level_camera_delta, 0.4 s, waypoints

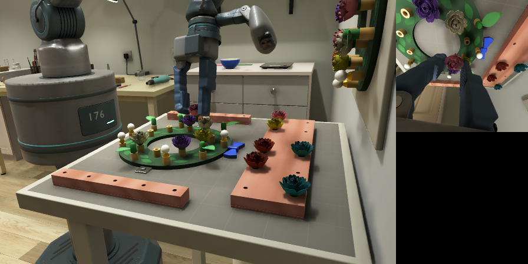R 0 140 573, -8 93 -35, 86 -11 -50, 33. Camera 1024, -2 31 95, 100 5 0

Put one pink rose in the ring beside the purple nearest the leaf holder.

R440500560501572500496
